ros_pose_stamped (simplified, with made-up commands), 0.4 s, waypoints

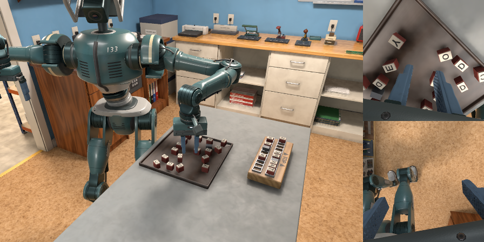R 271 -310 1076, 0 0 -100, 0 -100 0, 110. L 383 389 946, -1 1 -100, 12 -99 -1, 32. Base. Camera 1123 431 1488, -86 -8 -50, -9 100 -1
right_pose: {position: {x: 0.2706, y: -0.3096, z: 1.0758}, orientation: {x: 1.000, y: 0.000, z: 0.000, w: 0.000}}
right_gripper: {position: 0.1100}
left_pose: {position: {x: 0.3828, y: 0.3885, z: 0.9463}, orientation: {x: -0.998, y: -0.060, z: 0.007, w: 0.003}}
left_gripper: {position: 0.0319}
base: {forward: 0.0000, left: 0.0000, turn_left: 0.000}

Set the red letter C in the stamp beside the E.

left_pose: {position: {x: 0.3894, y: 0.2953, z: 0.9405}, orientation: {x: -0.946, y: 0.325, z: 0.003, w: -0.001}}
base: {forward: -0.0002, left: 0.0001, turn_left: 0.000}
